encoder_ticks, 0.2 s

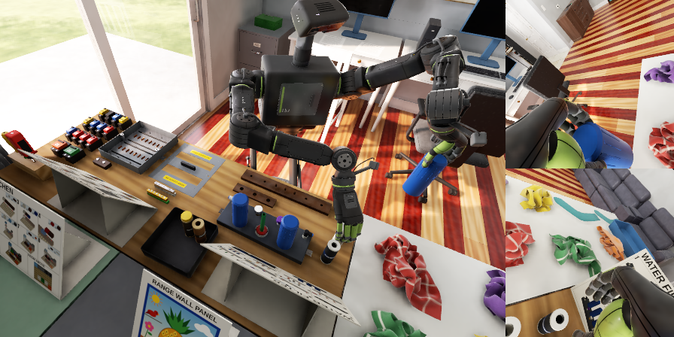R joints 94 6 -93 76 -119 71 -114, 583 66 222, 0 0 -100, 99 16 0, 52, tips 15 13 124, 21 80 125, 3 80 125, -12 81 122, -27 83 110. L joints 139 30 -133 81 105 -110 130, 488 320 400, 0 -1 -100, 18 -98 1, 51, tips 15 -15 124, 20 -81 126, 4 -82 125, -12 -74 122, -28 -77 109. Torso joints 366. Base. Camera 962 -278 891, -69 9 -72, 8 100 5
3119,2118,988,2908,696,2858,752,52,15,13,124,21,80,125,3,80,125,-12,81,122,-27,83,110,3629,2386,532,2974,3246,794,3526,51,15,-15,124,20,-81,126,4,-82,125,-12,-74,122,-28,-77,109,366,0,0,2048

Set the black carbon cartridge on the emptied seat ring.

3119,2120,988,2909,696,2857,753,52,15,13,124,21,81,125,3,81,125,-12,81,122,-27,83,110,3628,2385,532,2973,3246,793,3526,37,16,-54,112,19,-58,121,4,-67,122,-12,-72,121,-27,-77,109,366,0,0,2065
